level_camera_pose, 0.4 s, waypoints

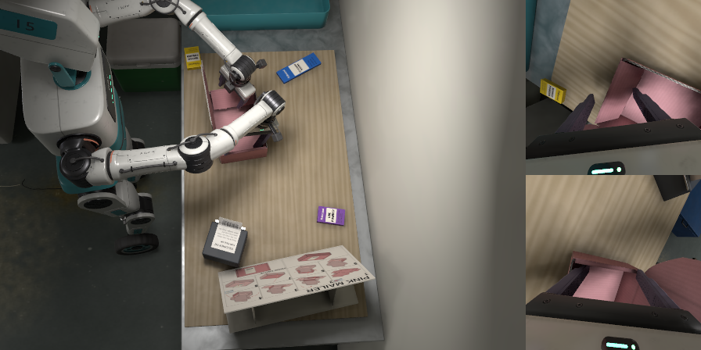R -13 1541 662, -37 91 -20, -86 -41 -31, 111. L -52 1545 875, -17 97 19, 65 26 -72, 91. Base. Camera 1616, 4 94 35, 100 -4 0
R497885415463591480414459469111 L487886469483597519565526428091 B500500500

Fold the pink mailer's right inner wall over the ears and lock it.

R499890417470594484411466468108 L486884469461590518584543468108
